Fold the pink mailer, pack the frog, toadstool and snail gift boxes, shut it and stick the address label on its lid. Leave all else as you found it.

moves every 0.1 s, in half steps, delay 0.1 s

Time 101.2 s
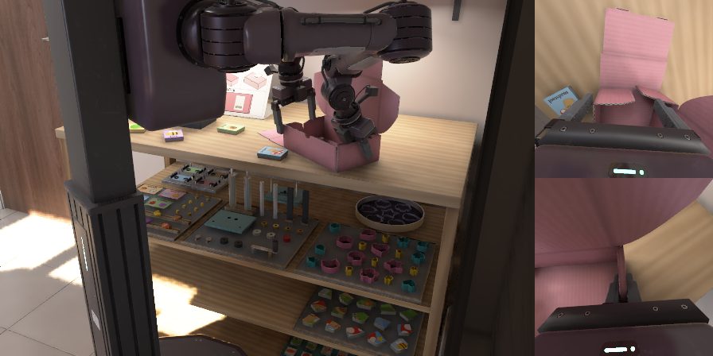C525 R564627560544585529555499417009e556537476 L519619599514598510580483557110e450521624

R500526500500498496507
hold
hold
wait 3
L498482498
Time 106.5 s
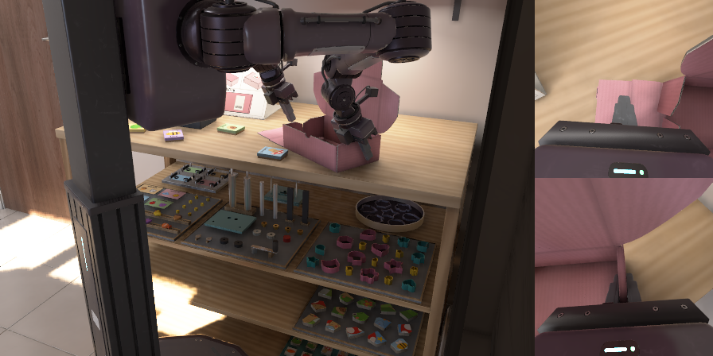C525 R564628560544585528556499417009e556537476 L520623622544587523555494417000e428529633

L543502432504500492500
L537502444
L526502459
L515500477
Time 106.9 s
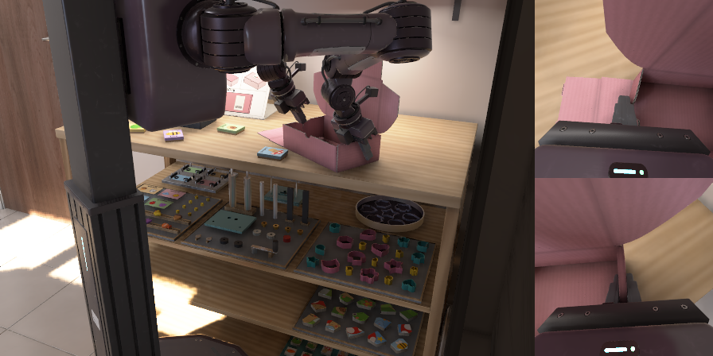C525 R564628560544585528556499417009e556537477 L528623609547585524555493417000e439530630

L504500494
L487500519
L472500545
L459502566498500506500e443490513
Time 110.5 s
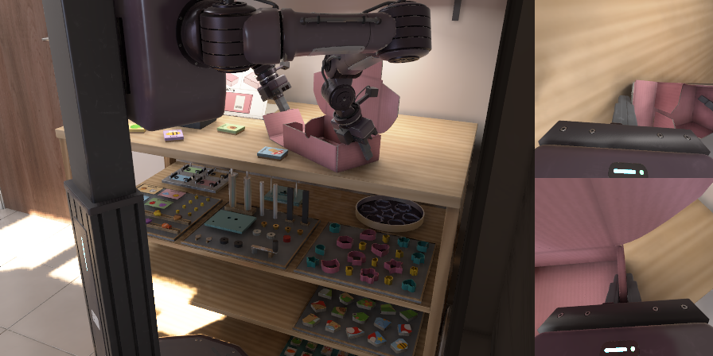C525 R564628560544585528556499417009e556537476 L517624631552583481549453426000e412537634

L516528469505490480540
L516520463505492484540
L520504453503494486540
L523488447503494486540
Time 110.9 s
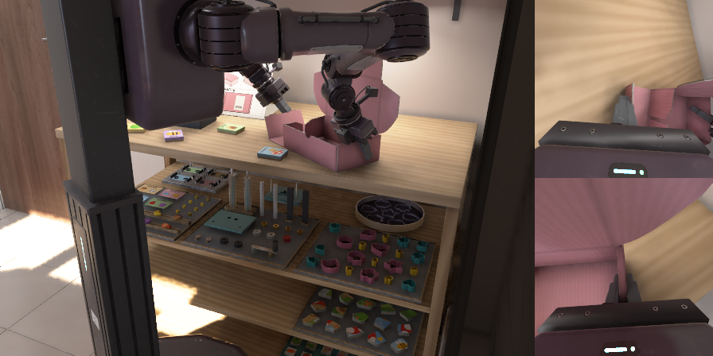C525 R564628560544585528556499417009e556537476 L520623628565576489548449429003e406540634

L524474453505494486540
L522466465502496490538
L522476465
L522484465498502498500e522492503
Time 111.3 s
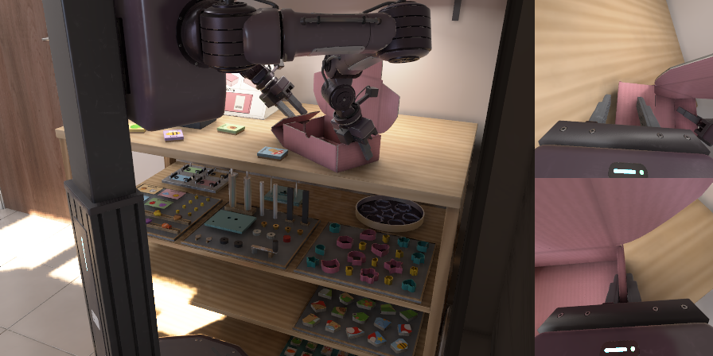C525 R564628560544585528556499417009e556537476 L525618619570571493547447430055e407540634

L524488465
L528486459
L537486446
L537494442498502500500
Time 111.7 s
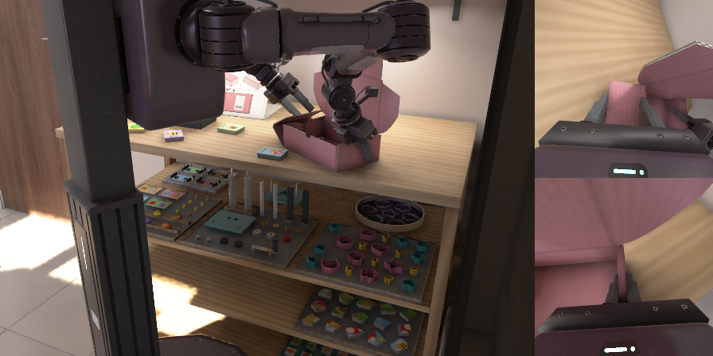C525 R564628560544585528556499417009e556537476 L528612613570571495548448429056e411538634

L533506448498504502500
L528514455500504504500
L522520463500502506500
L513522477
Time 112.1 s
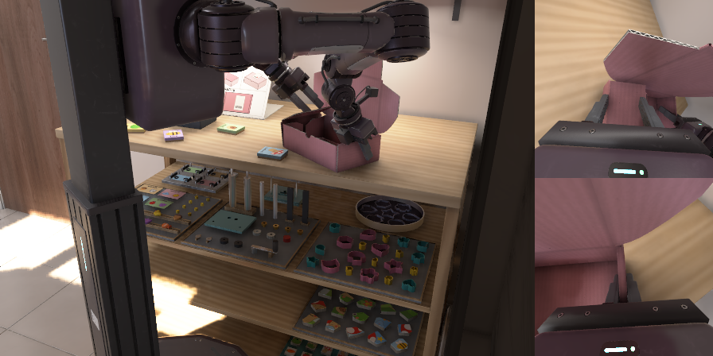C525 R564628560544585528556499417009e556537477 L534609604569572496547451427054e420537634

hold
hold
L500526500507502510506
L500528502517502519500e550482496
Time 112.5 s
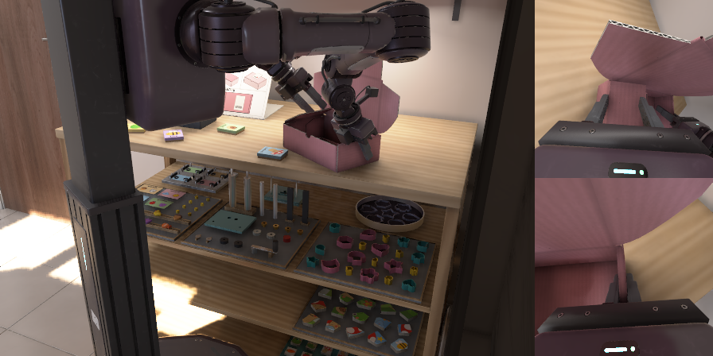C525 R564628560544585528556499417009e556537477 L535609603568574498548453426054e422536634

L500528502523502523500
L500528502523500521500
L500530500521500517500
L502536498517500515500
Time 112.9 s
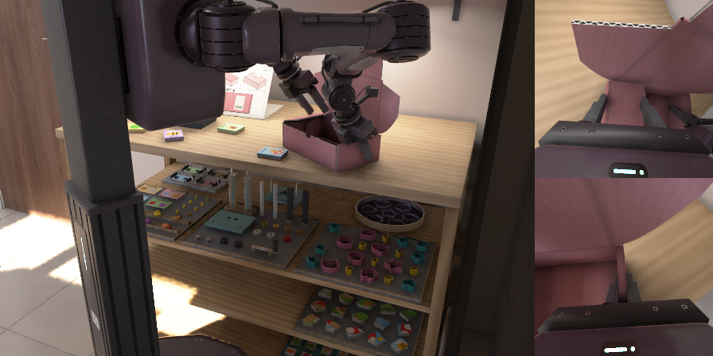C525 R564628560544585528556499417009e556537477 L535610603557581512553474419060e434531632

L502544498511500511500
L500552500
L498564504494500502500
L496578506486502501500
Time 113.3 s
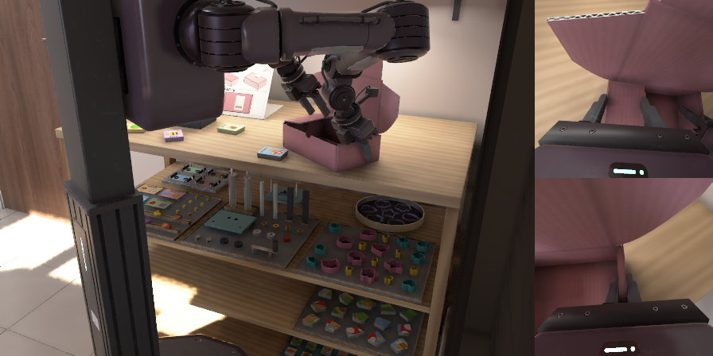C525 R564628560544585528556499417009e556537477 L536611602556581518554482418059e439531630

R504504504500500500500 L504504506500500502500
hold
hold
hold
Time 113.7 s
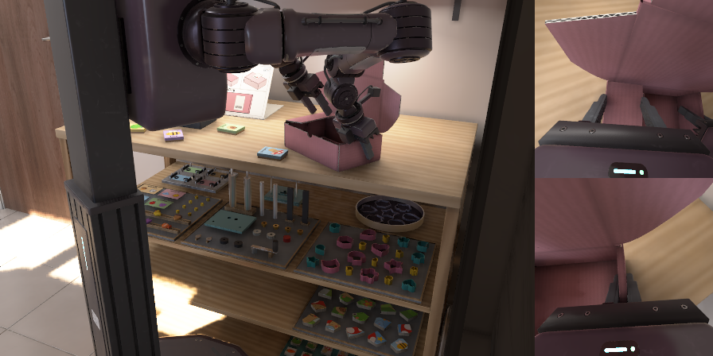C525 R565628561542586528555499417009e556537477 L537610603555581520554484418060e440530630

hold
R496510496 L494510496507500510500
R496518496 L494510496517498521500
L498510494523498523500
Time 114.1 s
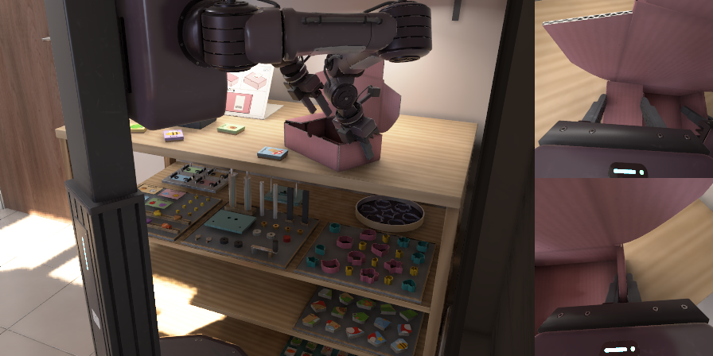C525 R564628561543586528556499417009e556537477 L537611603549583525555492417060e446529627

L500508496523498519512
L498504500515498511500
L496502504
L494500508
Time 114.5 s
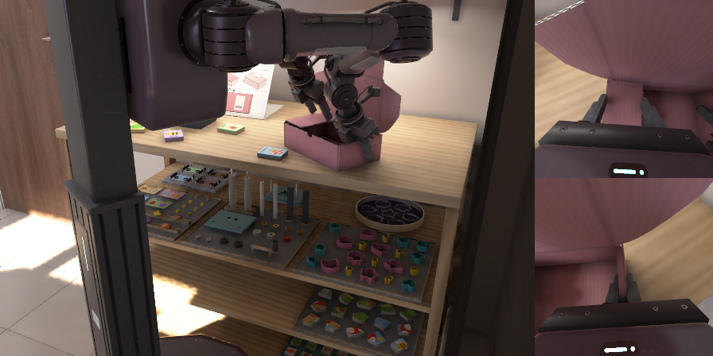C525 R564628561542586528556500417009e556537477 L537612602542584535556507417061e455527622

L494500508e492494504
L496506504494500498500
L498510500490500494500
hold
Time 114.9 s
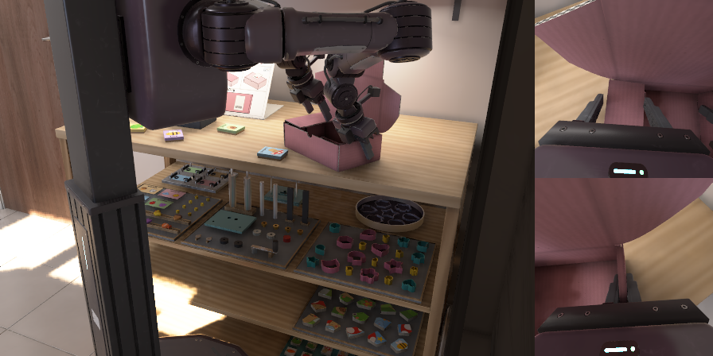C525 R564628561542586528556500417009e556537477 L536613603544584532556502417072e451528624

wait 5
L498500500
hold
hold
hold
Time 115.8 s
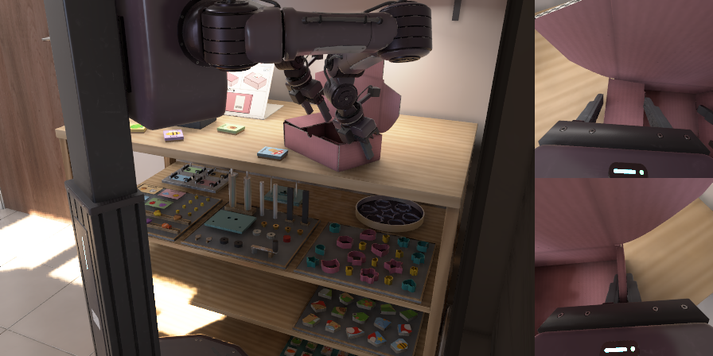C525 R564628561542586528556499417009e556537477 L536613603544584532556502417072e451528625

L500508500488502493500
L502514502479502485500
L502514506479502483500
L500512504481502487488
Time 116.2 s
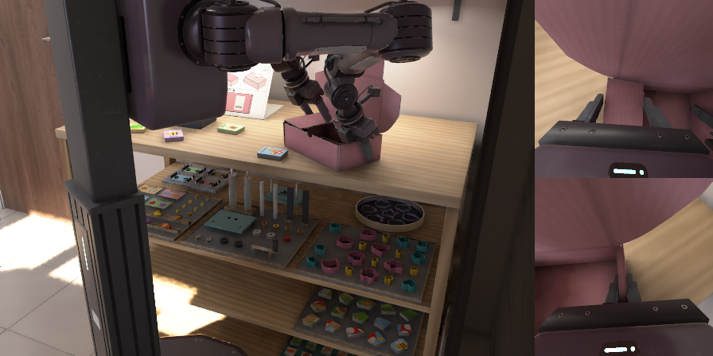C525 R564628561542586528556499417009e556537477 L536615604552583521554487417072e442532629

L500512500484500491500
L500514500490500494483
L498516502490500492500
L496520504488500491500
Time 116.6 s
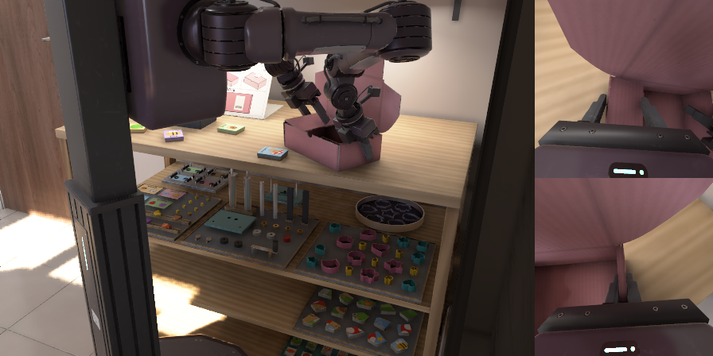C525 R564628561542586528556499417009e556537477 L536618604557581513553475419055e435535632

L494522506496500498500
L494520508506500504500
L494518508515500511500
L494514508521500515500
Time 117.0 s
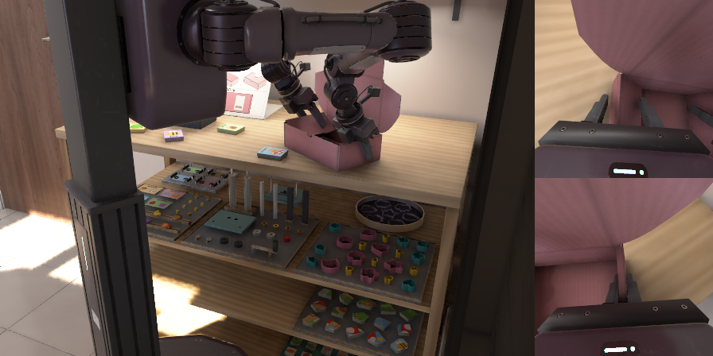C525 R564628561542586528556499417009e556537477 L535622606555582515554479418055e436537631

L494510508523500515500
L494510510523500515500e553488483
L494508508517500511500
L494504506510500506500
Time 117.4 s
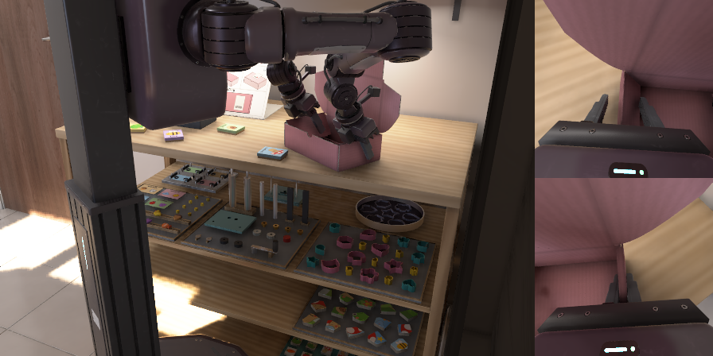C525 R564628561542586528556500417009e556537477 L534624608547584528554497416055e445534628

hold
hold
hold
L498500500502500502460
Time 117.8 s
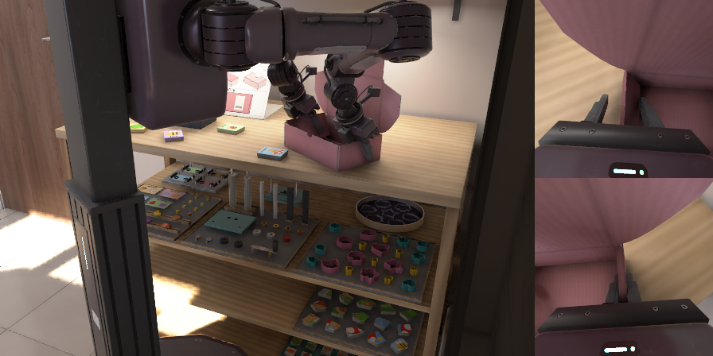C525 R564628561542586528556500417009e556537477 L533625608546584529555499416056e446534628

L498500500502500502460
L498498500500500500460
hold
L500500500
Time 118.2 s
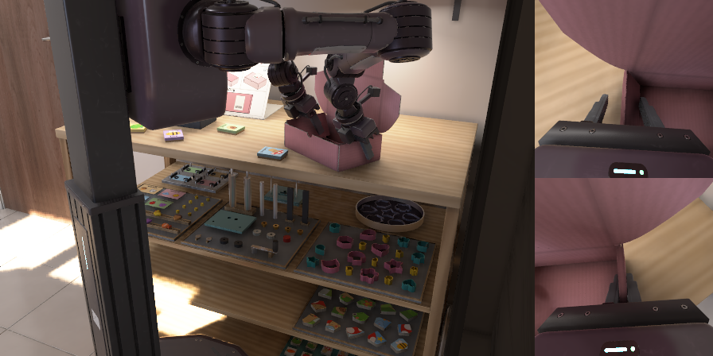C525 R564628562542586528556500417009e556537477 L533625608546584529554500416045e446534628

L498500504500498500460
L496500508502498500469
R500518492 L498498506
hold
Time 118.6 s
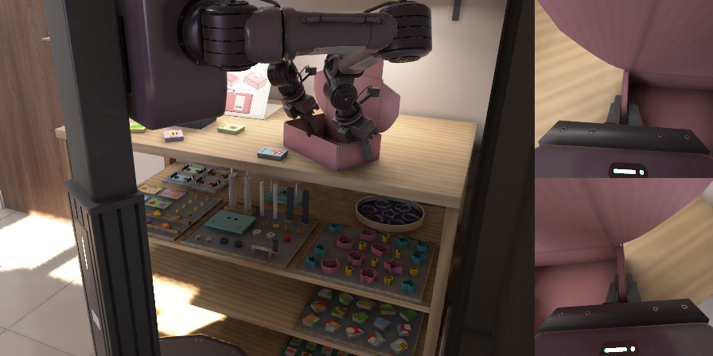C525 R564628562542586528556500417009e556537477 L533625609546584530555500416009e446534628

hold
hold
hold
hold
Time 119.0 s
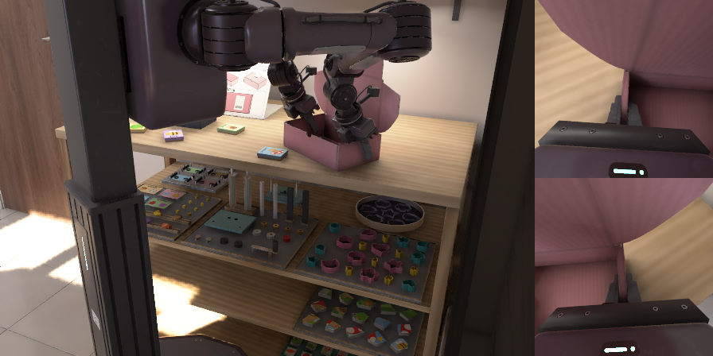C525 R564628562542586528556500417009e556537477 L533625609545584530555501417008e446534628

hold
hold
L502498498
hold
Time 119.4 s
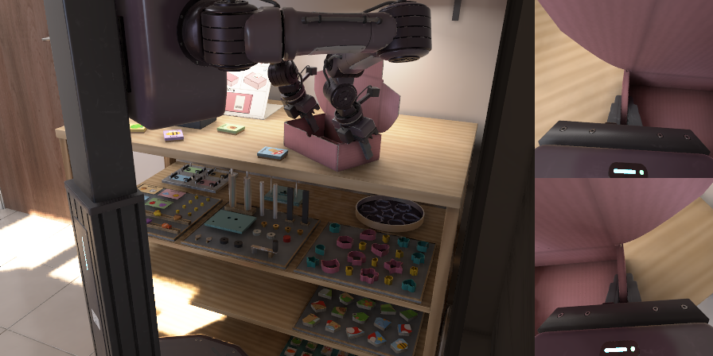C525 R564628562542586528555500417009e556537477 L533625609545584531555501417008e447534627

hold
L500506498498500500507
R500520494 L500512498
L500516496
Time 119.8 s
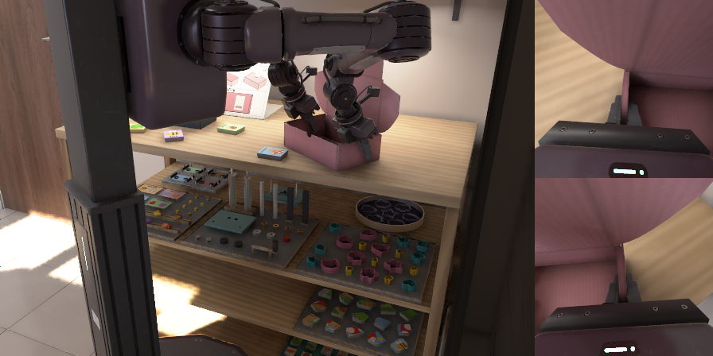C525 R564628562542586528555500417009e556537477 L533625609545584530555500417008e446535628

R500522494 L500524496
L500528496500500500507
R500524494 L500532496
L500532496
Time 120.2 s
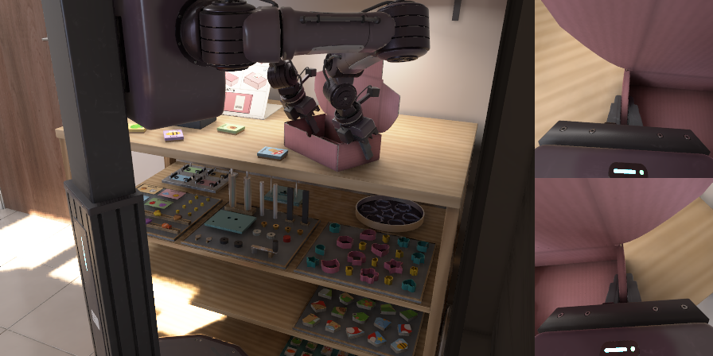C525 R564628562542586528555500417009e556537478 L533626609546583531556500417009e447536627

L500534496
hold
hold
L500530498500502500507
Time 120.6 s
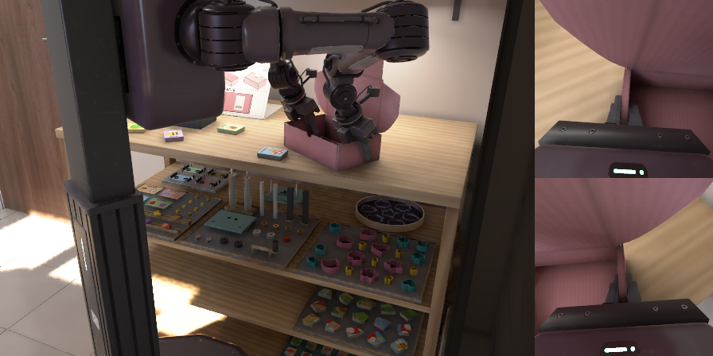C525 R564628562542586528555500417009e556537478 L533627609545584530556500417009e447536627

hold
hold
hold
hold
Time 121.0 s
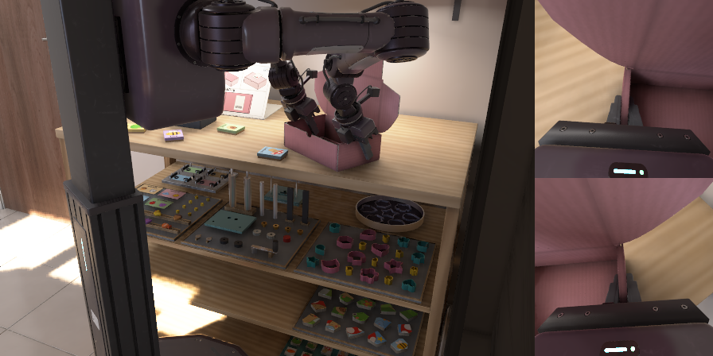C525 R564628562542586528555500417009e556537478 L533627609544585530556500417009e447536627

hold
hold
hold
R500510494500498496523 L502512498502502496523
